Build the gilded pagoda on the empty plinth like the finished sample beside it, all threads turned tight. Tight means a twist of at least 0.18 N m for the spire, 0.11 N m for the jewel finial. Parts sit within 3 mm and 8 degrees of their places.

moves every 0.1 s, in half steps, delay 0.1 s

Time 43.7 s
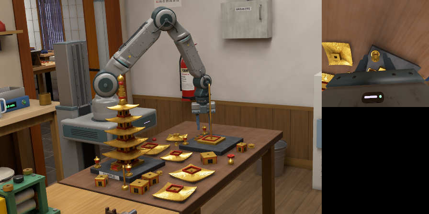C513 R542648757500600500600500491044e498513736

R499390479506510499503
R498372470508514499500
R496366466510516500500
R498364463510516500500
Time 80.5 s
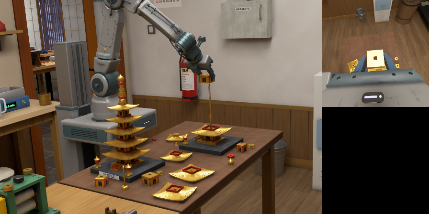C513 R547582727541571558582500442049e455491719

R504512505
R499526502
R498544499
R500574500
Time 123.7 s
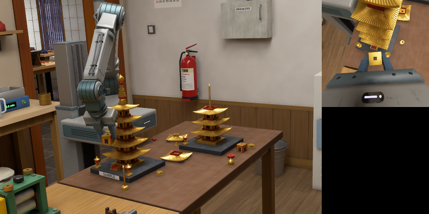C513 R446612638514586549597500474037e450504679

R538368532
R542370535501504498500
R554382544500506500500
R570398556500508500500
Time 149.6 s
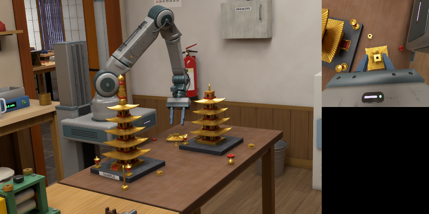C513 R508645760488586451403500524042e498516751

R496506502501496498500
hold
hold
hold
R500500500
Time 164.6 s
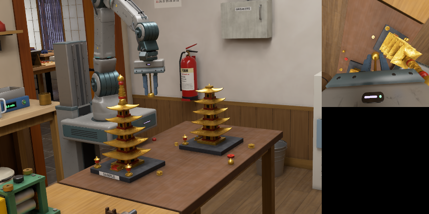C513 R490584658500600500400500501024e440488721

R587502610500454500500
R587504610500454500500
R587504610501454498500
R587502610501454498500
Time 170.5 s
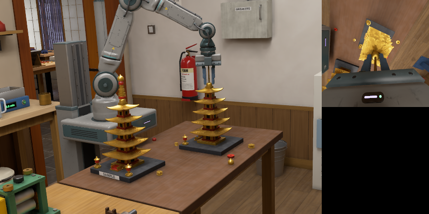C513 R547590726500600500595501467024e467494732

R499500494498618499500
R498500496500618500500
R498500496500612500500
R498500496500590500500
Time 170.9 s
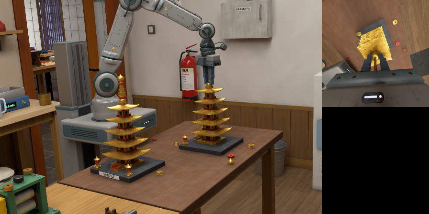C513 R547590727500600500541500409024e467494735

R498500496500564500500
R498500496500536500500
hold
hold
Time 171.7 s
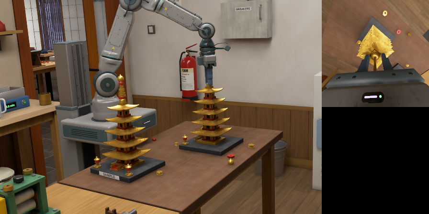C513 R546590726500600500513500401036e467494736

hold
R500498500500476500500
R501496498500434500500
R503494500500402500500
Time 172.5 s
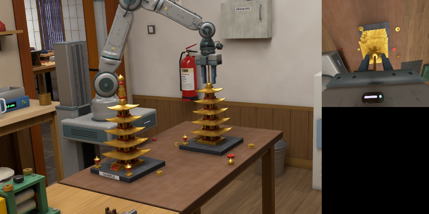C513 R547589726500600500590500456036e467493732

R500500500500390500500
R500500500500388500500
R500500500500388500500
R500500500500388500500
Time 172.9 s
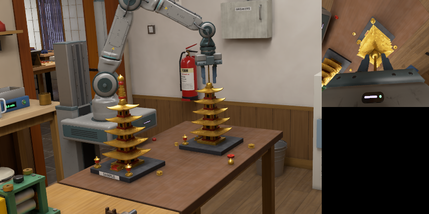C513 R547589726500600500594500533036e467493730

R500500500500388500500
R500500500500388500500
R500500500500390500500
R500500500500390500500
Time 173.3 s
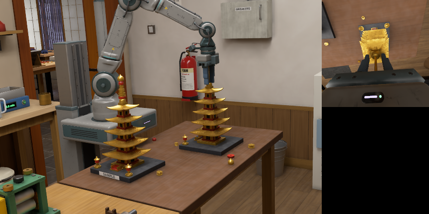C513 R547589726500600500543500590036e467493728

R500500500498388499500
R500500500498388499500
R500500500499388502500
R500500500499388502500
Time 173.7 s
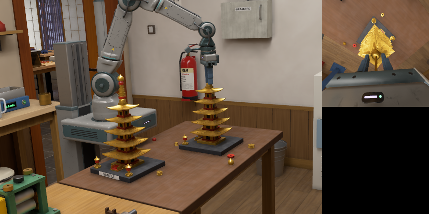C513 R547589726500600500465500594036e467493725

R500500500500388500500
R500500500500390500500
R500500500500390500500e501500496
R500500500500388500500
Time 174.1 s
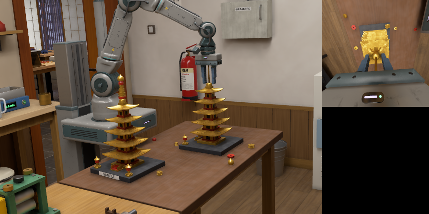C513 R547589726500600500409500542036e467494723

R499498502500388500500
R498500499500388500500
R501502498498388499500
R500504500498388499500
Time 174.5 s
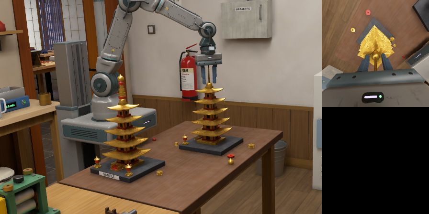C513 R547589726500600500407500464036e467494721

R499504502499390502500
R500502500499404502497
R500500500500426500500
R498500499500454500465
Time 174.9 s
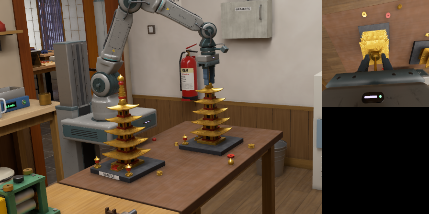C513 R547590726500600500450500413033e467494718

hold
R498500499500496500500
hold
R498500499500524500500
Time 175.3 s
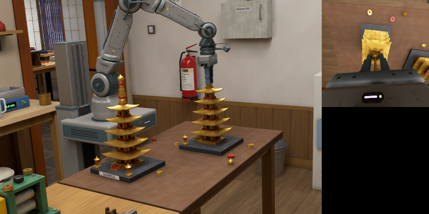C513 R547590726500600500458500409024e467494717

R501500498500566500500
R501500498500600500500
R501500498500612500500
R501500498500612500500
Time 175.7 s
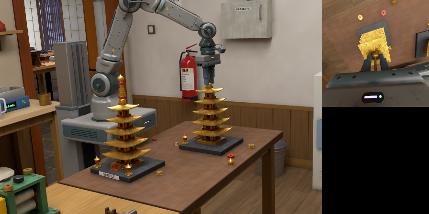C513 R547590726500600500414500449024e467494720

R501500498500612500500
R501500498500612500500
R501500498500612500500
R501500498500610500500
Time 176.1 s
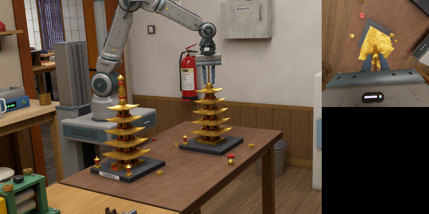C513 R547590726500600500403500525024e467494723

R501500498500610500500
R501500498498612499500
R502500497498612499500
R502500497501612498500
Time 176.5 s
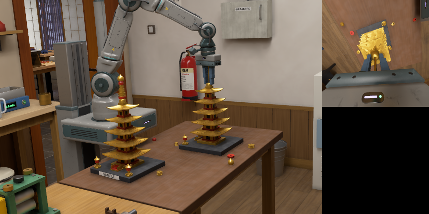C513 R547590726499600500450500586024e467494725

R502500497501612498500
R502500497498612499500
R502500497498612499500
R502500497498612499500
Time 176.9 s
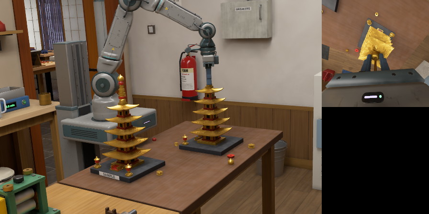C513 R547590727500600500526500596024e467493728

R502500497501612498500
R502500497501612498500
R501500496498612499500
R501500496498612499500
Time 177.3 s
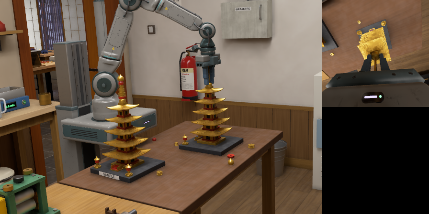C513 R547590727500600500587500549024e467493730

R501500496500612500500
R501500496500612500500
R501500496498612499500
R501500496498612499500
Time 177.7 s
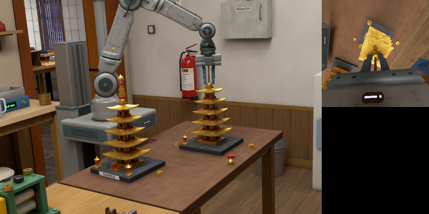C513 R547590727500600500596501472024e467494732

R501500496498610499500
R501500496500610500500
R501500496500612500500
R501500496498598499500
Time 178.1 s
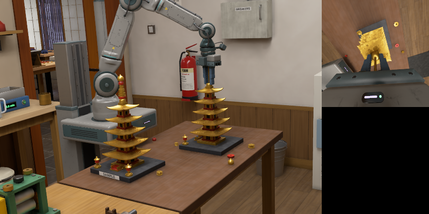C513 R547590727500600501548501412024e468494735

R501500496498574499500
R501500496498546499500
hold
hold
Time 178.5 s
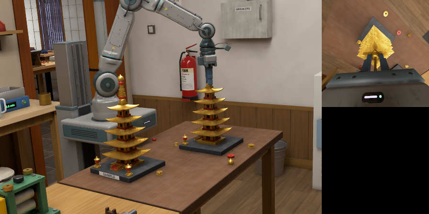C513 R547590727500600500513500401024e468494736

R501500496500500500500
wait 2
R501500496498500499512
hold
R500500497500498500500
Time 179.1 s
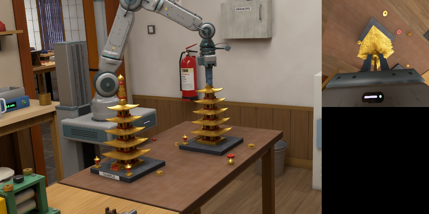C513 R547590726500600500512500401036e468494736

hold
R500498500500476500500
R500496500500434500500
R500496500500402500500
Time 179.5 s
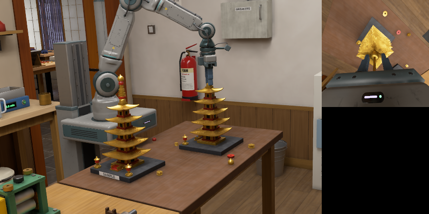C513 R547590726500600500524500403036e467494735

R500498500500390500500
R500498500500388500500
R500500500500388500500
R500500500500388500500
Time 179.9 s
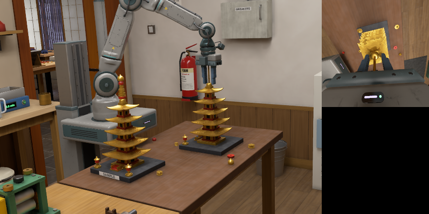C513 R547589726500600500585500447036e467493733

R500500500500388500500
R500500500498388499500
R499500502500390500500
R499500502499390502500
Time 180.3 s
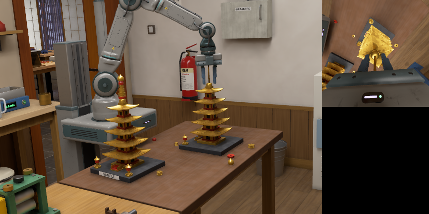C513 R547590726500600500597500524036e467493730

R500500500499388502500
R500500500500388500500
R498500499500388500500
R500500500500388500500
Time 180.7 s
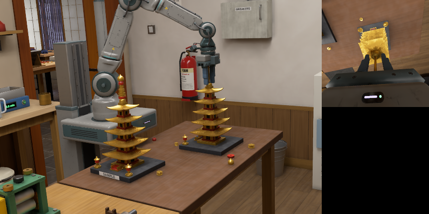C513 R547589726500600500551500586036e467493728

R500500500500388500500
R500500500500390500500
R500500500500390500500e500500497
R500500500499388502500
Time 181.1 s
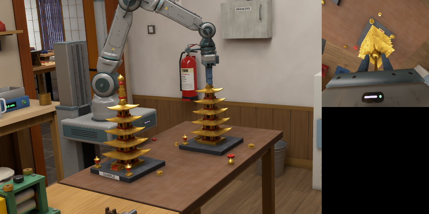C513 R547589726500600500475500597036e467493726

R500500500499388502500
R500500500500388500500
R500498500500388500500
R500500500498388499500
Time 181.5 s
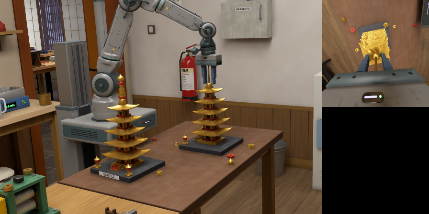C513 R547590726500600500413500550036e467494724

R500500500500390500500
R498500499500390500500
R500502500500388500500
R500504500500388500500
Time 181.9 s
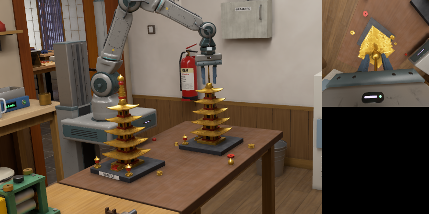C513 R547589726500600500404500474036e467494721

R500504500500388500500
R500502500500402500497
R500500500500426500500
R500500500500456500467
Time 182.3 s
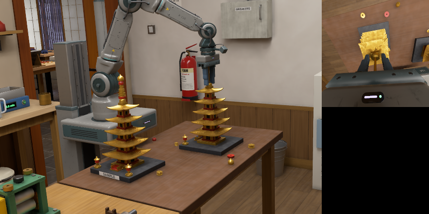C513 R547590726500600500446500416033e467494718

R500500500500482500500
R498500499
hold
R498500499500524500500
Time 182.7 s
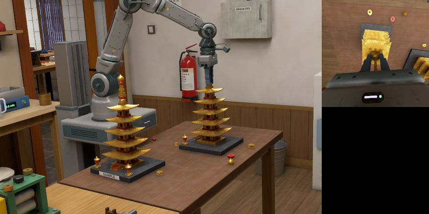C513 R547590726500600500457500409024e467494717

R498500499500566500500
R498500499500598500500
R498500499500610500500
R500500500500610500500
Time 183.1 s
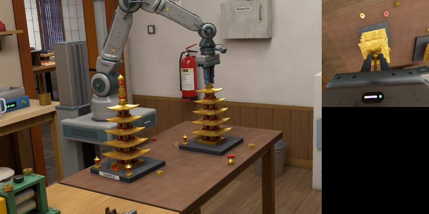C513 R547590726500600500420500440024e467494720

R500500500500612500500
R500500500500612500500
R501500498500612500500
R501500498500610500500
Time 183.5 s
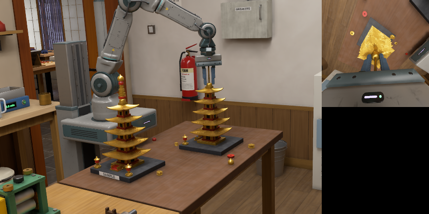C513 R547590726500600500401500515024e467494723

R501500498500612500500
R501500498500612500500
R501500498501612498500
R501500498501612498500
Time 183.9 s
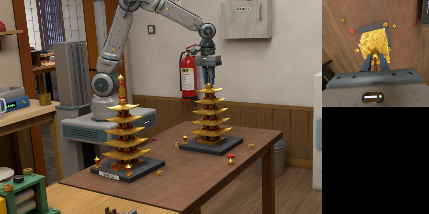C513 R547590726500600500441500581024e467494725

R501500498500612500500
R502500497500612500500
R502500497500610500500
R502500497498612499500
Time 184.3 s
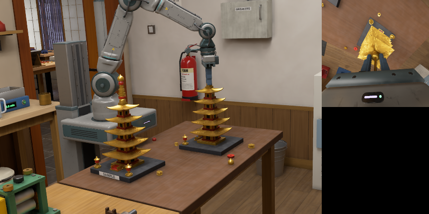C513 R547590727500600500517500599024e467494728

R502500497498612499500
R502500497500612497500
R502500497501612498500
R501500496500612500500
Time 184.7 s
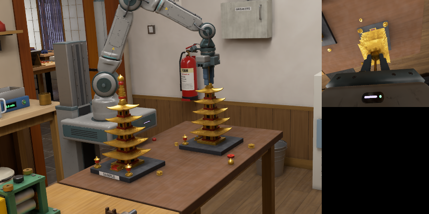C513 R547590727500600500582500557024e467493730

R501500496500612500500
R501500496498612499500
R501500496498612499500
R501500496500612500500
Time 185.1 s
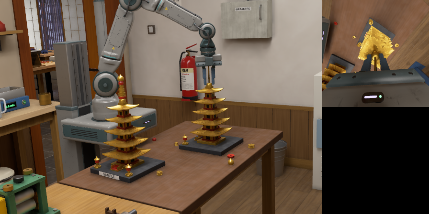C513 R547590727500600500598500482024e467494733

R501500496500612500500
R501500496500612500500
R501500496498612499500
R499500494498598499500
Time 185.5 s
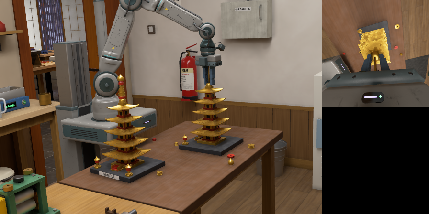C513 R547590727500600501556501417024e468494735

R498500496500574500500
R498500496500544500500
R500500497499520502500
hold
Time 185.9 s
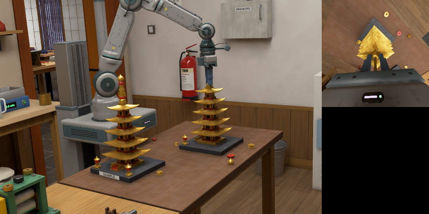C513 R547590727500600501514500401024e468494736

hold
R498500496500500500512
hold
hold
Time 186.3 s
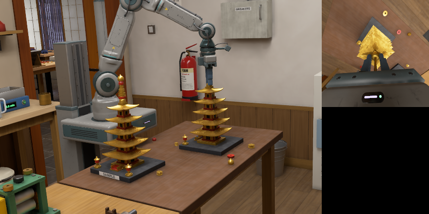C513 R547590726500600500512500401036e468494736

hold
R502498501498492499500
R500496500500456500500
R500496500500416500500
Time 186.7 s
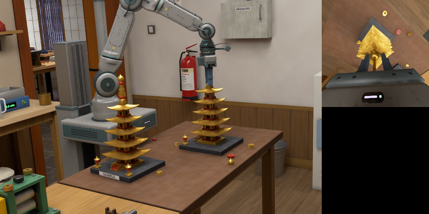C513 R547590726500600500517500401036e467494736

R501496498500394500500
R500498500500388500500
R500500500500388500500
R500500500500388500500
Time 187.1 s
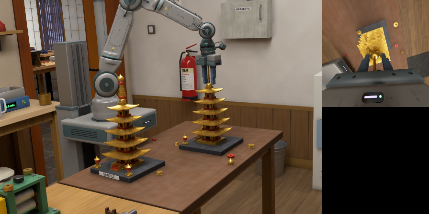C513 R547590726500600500579500439036e467494733

R500500500500388500500
R500500500500388500500
R500500500500388500500
R500500500500390500500
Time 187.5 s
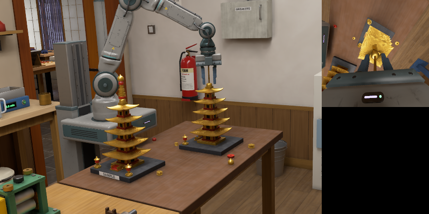C513 R547590726500600500599500514036e467493731

R500500500498390499500
R500500500497388500500
R499500502499388502500
R500500500499388502500e501502496
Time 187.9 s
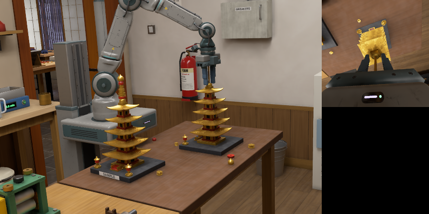C513 R547590726500600499559500580036e467493728

R500500500500390500500
R500498500500388500500
R500500500500388500500
R500500500499388502500
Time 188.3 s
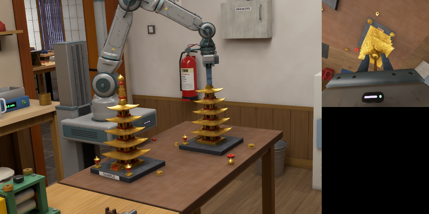C513 R547590726500600500484500599036e467494727

R500500500499388502500
R500500500500390500500
R498500499500390500500
R498500499500388500500
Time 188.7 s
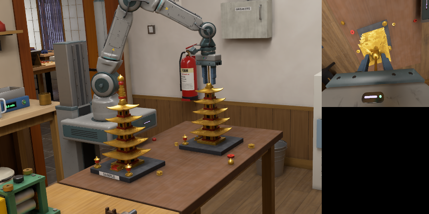C513 R547590726500600500419500559036e467494724

R500500500500388500500
R500500500500388500500
R500500500499388502500
R500502500499388502500
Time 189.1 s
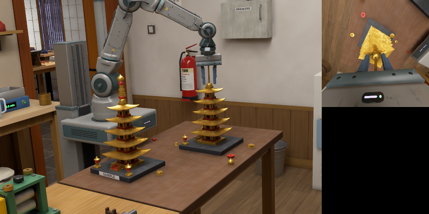C513 R547590726500600500401500483036e467494721

R500504500500390500500
R500504500500394500497
R500502500500414500500
R500500500500440500468
